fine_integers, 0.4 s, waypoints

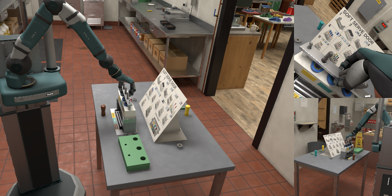R 229 507 1034, 3 1 -100, 31 95 2, 21, tips 16 25 125, 21 60 125, 4 61 125. Base. Camera 1329 -102 1714, -72 49 -49, 53 84 7
22918,50730,103436,4940,30769,186,2112,1558,2457,12477,2137,6005,12534,447,6133,12534,0,0,0

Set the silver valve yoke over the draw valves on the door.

22875,50661,103119,4958,30753,176,4249,1552,1304,12482,2248,7669,12562,445,7591,12544,0,0,-1
